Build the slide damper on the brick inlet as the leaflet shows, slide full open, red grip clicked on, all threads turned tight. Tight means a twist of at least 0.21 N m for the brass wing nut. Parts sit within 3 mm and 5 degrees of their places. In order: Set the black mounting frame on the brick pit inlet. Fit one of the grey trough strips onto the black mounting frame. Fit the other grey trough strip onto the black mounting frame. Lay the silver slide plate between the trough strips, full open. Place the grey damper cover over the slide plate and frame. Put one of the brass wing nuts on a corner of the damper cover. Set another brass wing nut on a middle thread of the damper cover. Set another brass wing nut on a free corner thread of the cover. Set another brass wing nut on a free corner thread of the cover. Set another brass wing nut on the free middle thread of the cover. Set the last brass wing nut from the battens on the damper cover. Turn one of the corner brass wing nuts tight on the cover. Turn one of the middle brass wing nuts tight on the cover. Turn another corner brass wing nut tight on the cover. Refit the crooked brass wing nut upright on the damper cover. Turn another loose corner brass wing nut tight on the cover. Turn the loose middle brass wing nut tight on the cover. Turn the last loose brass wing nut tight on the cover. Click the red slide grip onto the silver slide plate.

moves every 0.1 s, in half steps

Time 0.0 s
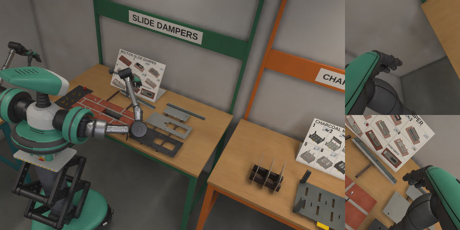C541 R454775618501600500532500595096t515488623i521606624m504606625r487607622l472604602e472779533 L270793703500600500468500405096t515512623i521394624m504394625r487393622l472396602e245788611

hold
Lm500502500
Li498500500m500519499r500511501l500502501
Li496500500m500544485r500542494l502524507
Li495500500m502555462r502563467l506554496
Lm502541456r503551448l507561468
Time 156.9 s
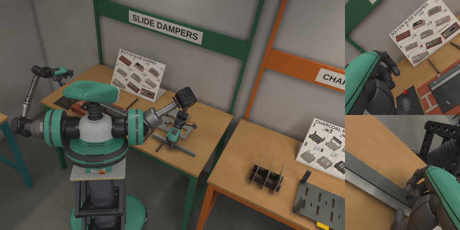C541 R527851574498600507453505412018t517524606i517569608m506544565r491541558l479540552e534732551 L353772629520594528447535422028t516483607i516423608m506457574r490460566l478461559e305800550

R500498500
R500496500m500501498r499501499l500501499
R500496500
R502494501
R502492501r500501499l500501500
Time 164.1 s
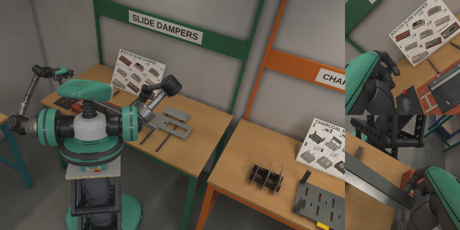C541 R464830613502600510435509425017t517524607i518568608m506544568r490542560l478540555e512730574 L354772629519594528447534422028t516483607i516423608m506457574r490460566l478461559e298799554

L539500497500504500500 B506513509
L542498495 B506513509
Rt501502498i500496499 L545498499500504500500 B506514510
L546498497 B506514510
L547500497500504500500 B506515510
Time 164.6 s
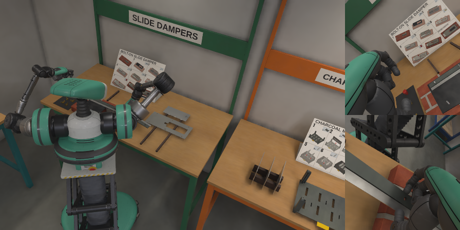C541 R453830616502600510438509422018t517524607i517568608m506544568r490542560l478540555e503730580 L353772629519594528447534422028t516483607i516423608m506457574r490460566l478461559e292799557

L547500497500506500500 B507515511
L547498497 B507516511
L547500497501504498500 B507516511
L550500496501504498500 B507516511
L550498496502504501500 B507516512
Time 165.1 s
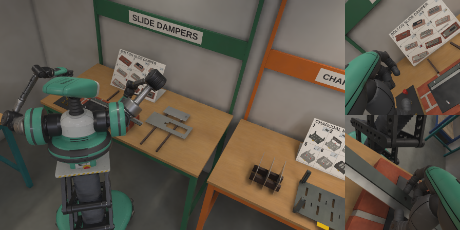C541 R440830620501600510441509420018t518524607i517568608m506544568r490542560l478540555e491730586 L353772629520594528447534422028t516483607i516423608m506457574r490460566l478461559e286799562

L552498497500506500500 B507516511
L552498497500506500500 B507516511
L550500496500504500500 B507516511
Rt498502498 L549500498500504500500 B507516511
L547498497501504498500 B507515511
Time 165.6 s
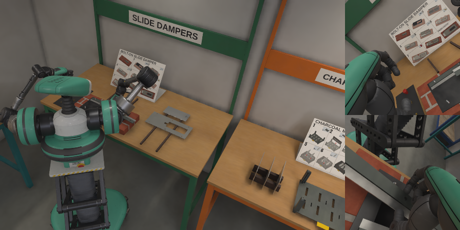C541 R426830624501600510444509417017t518524607i517568608m506544568r490542560l478540555e479730591 L353772628519594528447534422028t516483607i516423608m506457574r490460566l478461559e281797566

L547498497501504498500 B506515511
L547500497500504500500 B506515510
L546500497502504501500 B506514510
L542498495502504501500 B506513509
L541498497500504500500 B506513509
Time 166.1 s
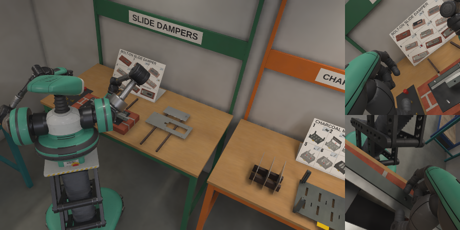C541 R414830626501600510447509415017t517524607i517569608m506544568r490542560l478540555e468730596 L353772628519594529447534422028t516483607i516423608m506457574r490460566l478461559e277796570

L539498499 B506512509
L534500499500504500500 B505511508
L532500498 B505511507
L533498497 B504510507
L528498497501502498500 B504509507
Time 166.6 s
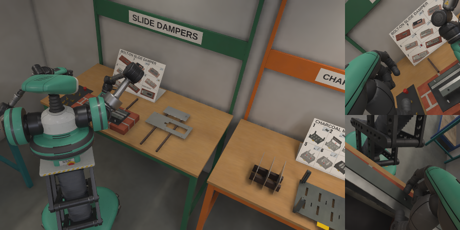C541 R404830628500600510450509414017t517524607i517569608m506544568r490542560l478540555e459730599 L352772628519594528447534422028t516483607i516423608m506457574r490460566l478461559e274795572

L526500498 B503508506
L524498498500504500500 B503507505
L520498498 B503506504
L518500498 B503505503
L513500498 B502504503
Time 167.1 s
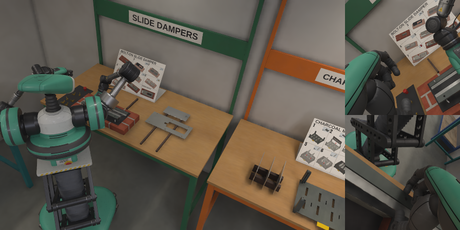C541 R399830629500600510451509413017t517524607i517569608m506544568r490542560l478540555e454730601 L352772628519594528447534422028t516483607i516423608m506457574r490460566l478461559e273794574

L509498499 B501503502
B501502501
hold
hold
hold
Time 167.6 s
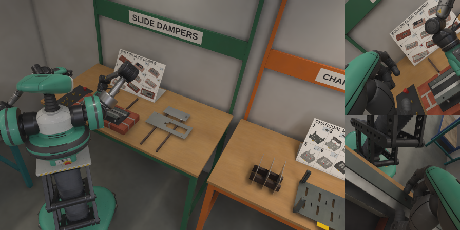C541 R397830630500600510452509413017t517524607i517569608m506544568r490542560l478540555e452730602 L352772628519594528448534422028t516483607i516423608m506457574r490460566l478461559e272794574

R501502498
R503506499
R504514499501500503500
R504518501501498503500
R504518501
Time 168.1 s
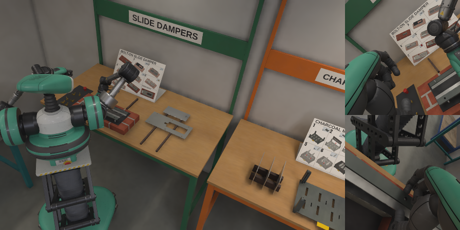C541 R398833630499599510452508413017t517524606i517569608m506544568r490542560l478540555e453732603 L352772628519594528448534422028t516483607i516423608m506457574r490460566l478461559e272794574

R502510501
R501504498502500501500
hold
hold
hold
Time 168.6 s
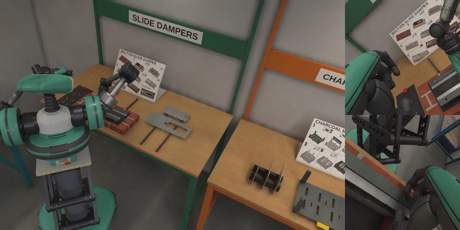C541 R398835630498599511452509412017t517524606i517569608m506544568r490542560l478540555e453733603 L352772628519594528448534422028t516483607i516423608m506457574r490460566l478461559e272794574

R500496500
hold
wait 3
R498500499
R498502499
R501504498
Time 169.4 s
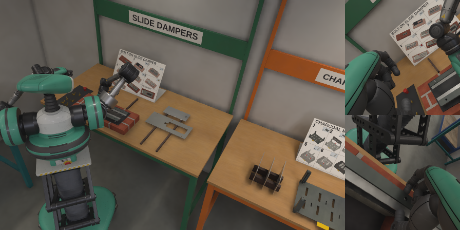C541 R398836630498599511452509412017t517524606i517569608m506544568r490542560l478540555e453733604 L352772628519594528448534422028t516483607i516423608m506457574r490460566l478461559e272794574

R501504498
hold
R500500500t499501499i501495497
hold
hold
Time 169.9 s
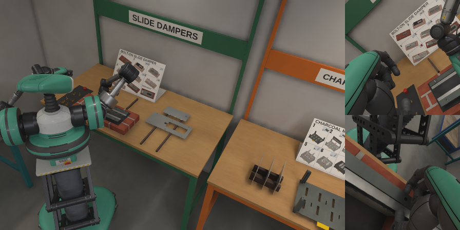C541 R398837630498599511452509412018t517523607i517568608m506544568r490542560l478540555e453733604 L352772628519594528448534422028t516483607i516423608m506457574r490460566l478461559e272794574

hold
R499498497
R499500497
R501504498
R500506500
R500506500
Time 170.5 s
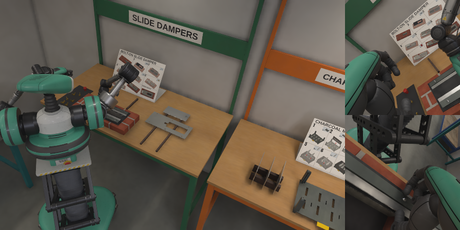C541 R398838630498599511453509412016t517523607i518565606m506544568r490542560l478540555e452734605 L352772628519594528448534422028t516483607i516423608m506457574r490460566l478461559e272794574

R499508497t500502499i500500501
R499506497
R501500498
R500496500
hold
